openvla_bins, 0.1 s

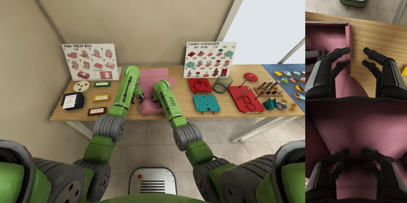R 47 -18 909, -4 25 97, -99 8 -6, 32, tips 18 -25 146, 18 24 146, -18 25 146, -18 -25 147. L -114 -9 822, 1 57 82, -99 10 -6, 31, tips 19 25 146, 18 -23 145, -18 -23 145, -18 25 146. Base. Head 0 55. Camera 1608, 0 -57 -82

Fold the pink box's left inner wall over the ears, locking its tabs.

128 128 128 128 128 128 93 128 128 128 128 128 128 128 128 128 128 128 128 128 130 132 128 128 128 67 128 128 128 128 128 128 128 128 128 128 128 128 128 128 128 128 128
